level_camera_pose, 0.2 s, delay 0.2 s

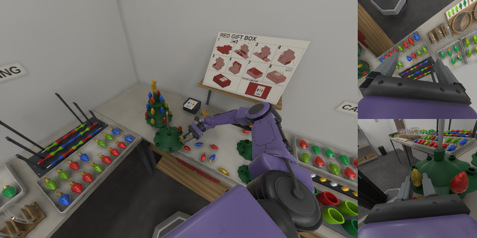R 22 619 421, -84 26 -47, -49 0 87, 28. L -553 284 108, 1 100 0, -96 0 -27, 94. Base. Head -28 46. Camera 708, 0 72 69, 100 0 0
R506655355416526453451500587028 L362571277501600500404500473094 B500500500 E500500

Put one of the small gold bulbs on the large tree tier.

R507655359416526453451500587023 E500499
